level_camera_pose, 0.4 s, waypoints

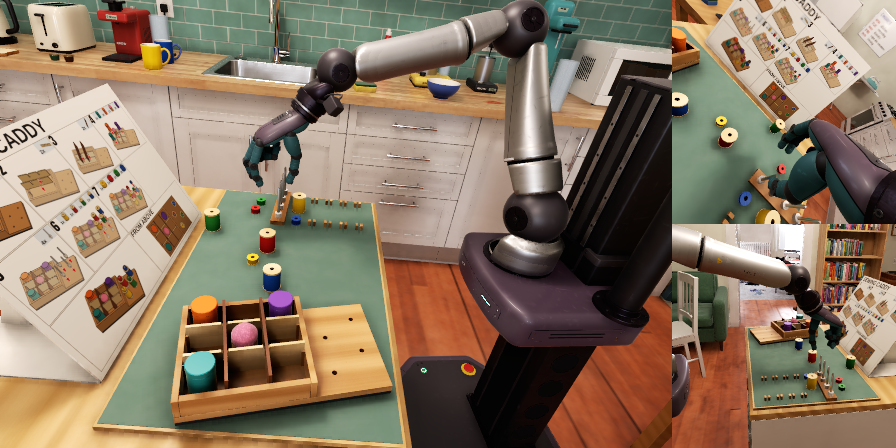R -91 343 719, 0 100 0, -97 0 -24, 44, tips 15 17 124, 24 76 125, 7 76 125, -10 40 66, -21 39 59. Base. Camera 1310, 5 52 85, 100 -10 0
R477586430500600500403500476044t500500500i500500500m500500500r500500500l500500500 B500500500

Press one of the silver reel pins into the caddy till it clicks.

R480588461500600500403500476045
